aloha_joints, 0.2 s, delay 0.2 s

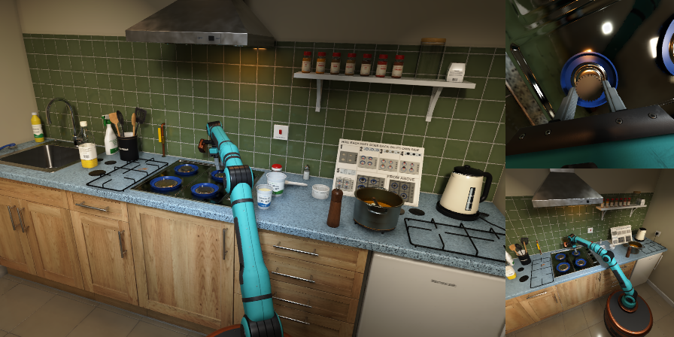R joints -53 35 50 -7 101 -49, 628 699 54, 3 -17 -99, -98 -18 0, 46. Base. Camera -705 -472 720, 76 54 -36, 59 -81 3
[-0.921, 0.611, 0.879, -0.130, 1.761, -0.849, 0.42, 0.000, 0.000, 0.000]

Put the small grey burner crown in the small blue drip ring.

[-0.919, 0.608, 0.943, -0.133, 1.704, -0.837, 0.33, 0.000, 0.000, 0.000]
